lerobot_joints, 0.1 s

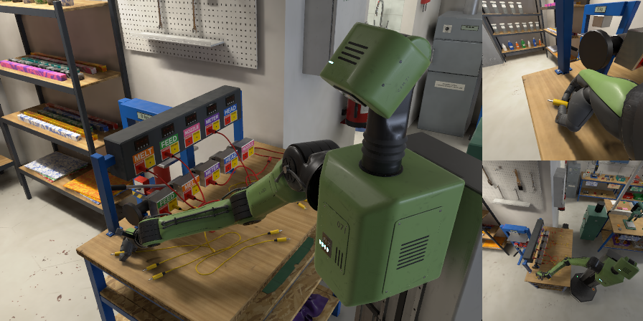R joints 5 45 70 -56 116, 478 -622 -3, 53 -12 -84, -20 -98 1, 2, tips 18 34 106, 18 57 108, 6 44 74, -10 40 66. Torso joints 793. Base. Camera 464 444 855, -32 -82 -47, -93 38 -3
{"j1.pos": 5.0, "j2.pos": 44.6, "j3.pos": 70.4, "j4.pos": -56.3, "j5.pos": 116.4, "grip.pos": 2, "thumb_x.pos": 17.6, "thumb_y.pos": 33.6, "thumb_z.pos": 106.2, "index_x.pos": 18.4, "index_y.pos": 57.4, "index_z.pos": 107.8, "middle_x.pos": 6.4, "middle_y.pos": 43.7, "middle_z.pos": 73.8, "ring_x.pos": -10.0, "ring_y.pos": 40.0, "ring_z.pos": 65.6, "t1.pos": 792.6, "forward.pos": 0.0, "left.pos": 0.0, "turn_left.pos": 0.0}

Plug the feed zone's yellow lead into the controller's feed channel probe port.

{"j1.pos": 4.9, "j2.pos": 44.7, "j3.pos": 70.4, "j4.pos": -56.3, "j5.pos": 116.4, "grip.pos": 0, "thumb_x.pos": 18.6, "thumb_y.pos": 43.6, "thumb_z.pos": 101.2, "index_x.pos": 20.4, "index_y.pos": 47.4, "index_z.pos": 102.8, "middle_x.pos": 6.4, "middle_y.pos": 43.7, "middle_z.pos": 71.2, "ring_x.pos": -10.0, "ring_y.pos": 40.0, "ring_z.pos": 63.0, "t1.pos": 792.6, "forward.pos": -0.1, "left.pos": 0.0, "turn_left.pos": 0.0}
